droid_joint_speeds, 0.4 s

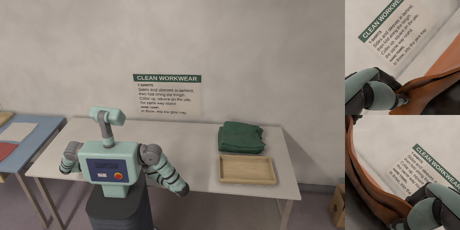R joints -5 37 -48 120 -47 -51 97, 362 -137 30, 63 11 -77, 76 13 64, 4, tips 13 28 106, 19 44 106, 4 45 107. L joints 21 40 -67 129 -7 -88 101, 366 83 68, 46 -8 -88, -87 16 -47, 0, tips 12 -47 102, 15 -61 105, 3 -59 105. Torso joints 292. Base. Camera -1114 -545 1449, 83 12 -55, 11 -99 -6

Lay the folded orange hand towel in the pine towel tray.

[0.04, 0.00, 0.03, 0.08, 0.22, -0.07, -0.15, 1.00, 0.005, 0.024, -0.028, -0.002, -0.019, -0.018, 0.001, -0.011, -0.008, 0.03, -0.01, 0.05, 0.03, 0.12, -0.05, -0.06, 1.00, 0.000, 0.000, 0.000, 0.000, 0.000, 0.000, 0.000, 0.000, 0.000, 0.000, 0.000, 0.000, 0.000]
